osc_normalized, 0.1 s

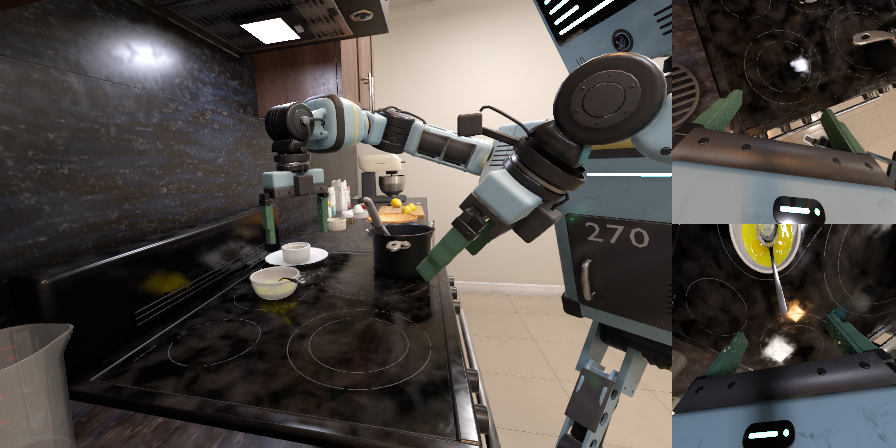R 585 -395 173, -1 -2 -100, -99 -12 1, 110. L 516 -70 184, 15 -63 -76, -97 -25 1, 110. Camera 831 193 304, -48 -86 -19, -86 50 -5

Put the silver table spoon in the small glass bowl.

done
